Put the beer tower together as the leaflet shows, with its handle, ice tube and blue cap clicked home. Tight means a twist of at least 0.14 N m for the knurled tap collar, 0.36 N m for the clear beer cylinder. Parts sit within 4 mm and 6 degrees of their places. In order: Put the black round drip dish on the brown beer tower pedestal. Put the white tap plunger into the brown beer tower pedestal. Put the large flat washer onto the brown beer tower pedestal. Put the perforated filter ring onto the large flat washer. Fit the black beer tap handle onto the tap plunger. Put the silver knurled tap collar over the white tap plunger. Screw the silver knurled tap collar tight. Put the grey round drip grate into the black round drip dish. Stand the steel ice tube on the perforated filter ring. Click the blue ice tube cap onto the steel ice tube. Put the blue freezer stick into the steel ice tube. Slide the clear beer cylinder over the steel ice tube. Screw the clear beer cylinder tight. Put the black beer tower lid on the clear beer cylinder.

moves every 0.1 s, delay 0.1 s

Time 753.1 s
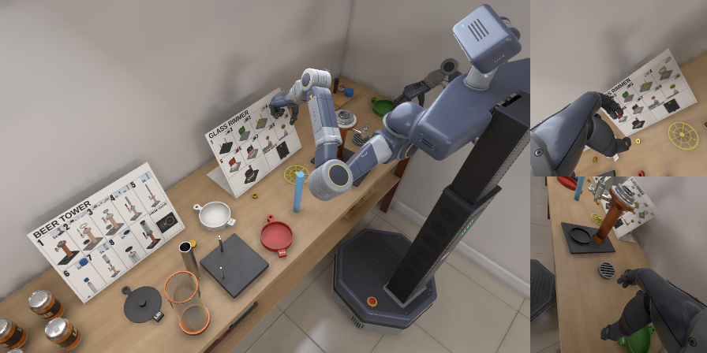C549 R662753572500600500400500502089t515495624i524599625m506599626r490540566l479540559e723748528 L518700499500600500575500434044t515482625i524424625m507423625r490460566l479461559e543677404

B506504419
B506504418
B506504418
B507504419
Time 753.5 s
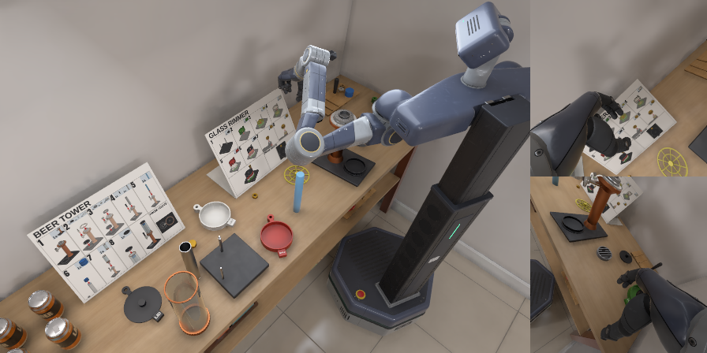C549 R685753568500600500404500526089t515495624i524599625m506599626r490540566l479540559e733748511 L528700533500600500557500418044t515482625i524424625m507423625r490460566l479461559e529677435

B506504421
B506504423
B506504426
B506504430
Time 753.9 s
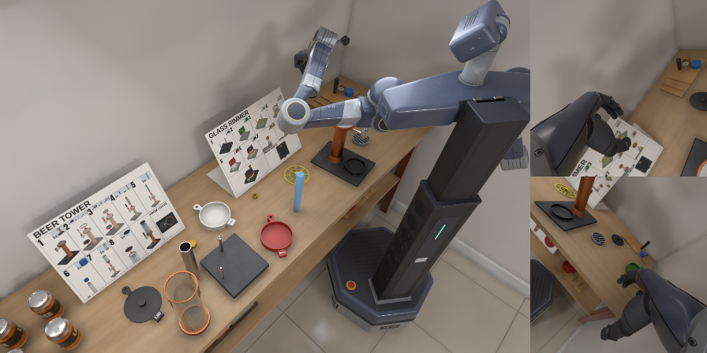C549 R706753560500600500413500549089t515495624i524599625m506599626r490540566l479540559e739748492 L545700563500600500535500406044t515482625i524424625m507423625r490460566l479461559e522677468

B505503435
B504503440
B504503445
B504502451
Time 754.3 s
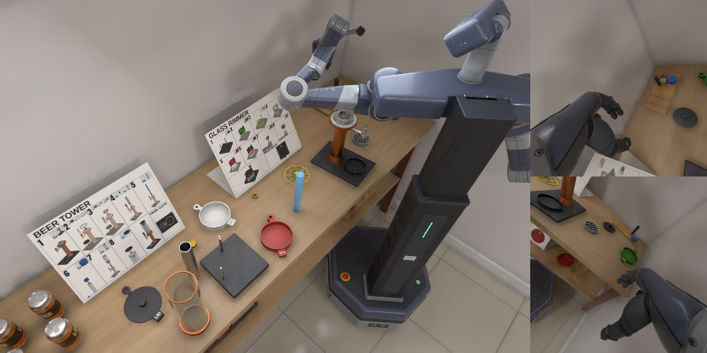C549 R721753549500600500424500565089t515495624i524599625m506599626r490540566l479540559e740748476 L564700584500600500516500401044t515482625i524424625m507423625r490460566l479461559e523677496

B503502458
B503502465
B502502473
B501501481
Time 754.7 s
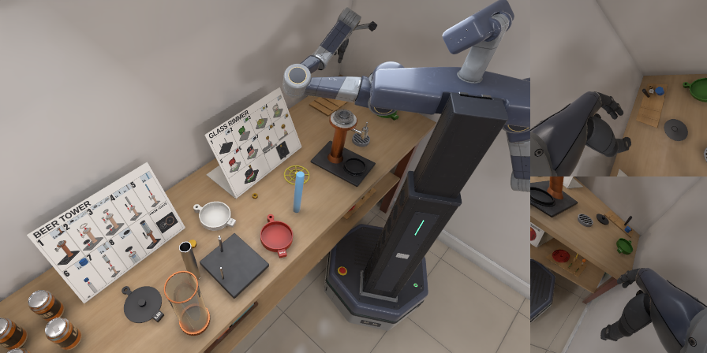C549 R730753541500600500433500574089t515495624i524599625m506599626r490540566l479540559e739748465 L578700595500600500504500400044t515482625i524424625m507423625r490460566l479461559e527677514

B501501488
hold
hold
L500500500 B500500500
